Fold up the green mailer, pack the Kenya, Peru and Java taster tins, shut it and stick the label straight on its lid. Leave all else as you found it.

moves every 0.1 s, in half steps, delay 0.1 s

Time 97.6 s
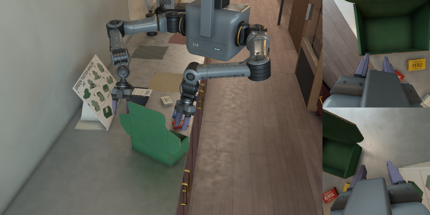C533 R440728590493587450401500515061e430653695 L515735570475595479440502580047e598652558

L507504630507546489500e447478514
L507516627507544489500e445500518
L506530613507538492500
L504562569503524495500
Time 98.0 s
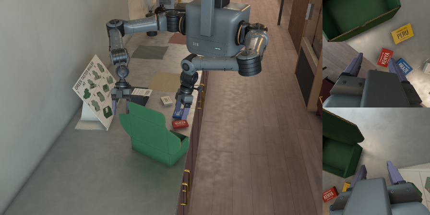C533 R440728589493587450401500514061e430652695 L516736599478597492470501595076e587648561

L502588524
L501568504500502500500
L500532500
L499510498
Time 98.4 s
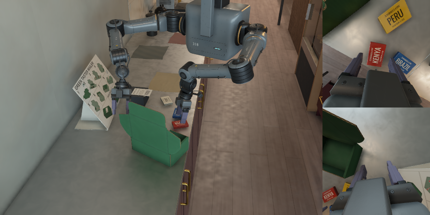C533 R440728589493586450401500514061e430652695 L517752608480598495481501598076e582659564

L500502500
hold
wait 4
R499500498
hold
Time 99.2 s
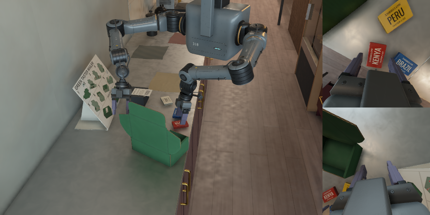C533 R440728589493586450401500514061e430652695 L517752608480598495481501598076e582659564

hold
hold
L500516500
L497532500e498514501
L497536500e495514504
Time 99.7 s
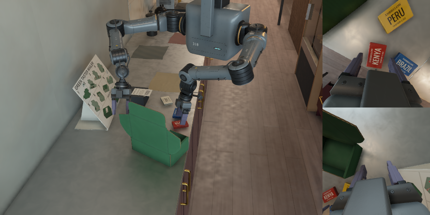C533 R440728589493586450401500514061e430652695 L517755608480598495481501598076e581661564

L497532500500498500471
L500520500
hold
hold
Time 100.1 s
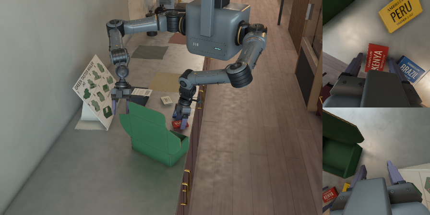C533 R440728589493586450401500514061e430652695 L516760608480598495480501598076e581664565

L500500500
hold
L500494500
L500458500
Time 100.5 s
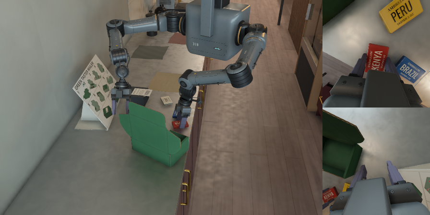C533 R440728589493586450401500514061e430652695 L516760608480598495480501598054e581664565

L499416498500500500490
L498400497
R502500499 L497404493502496499500e503436495
L488428459500486500500e514450492
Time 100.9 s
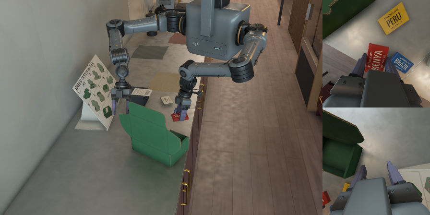C533 R440728589493586450401500514061e430652695 L516745607479598495480500598054e582655563

L475456418500474500500e519466492
L468484395500464500500
L463496386500460500500
L463504383500460500500
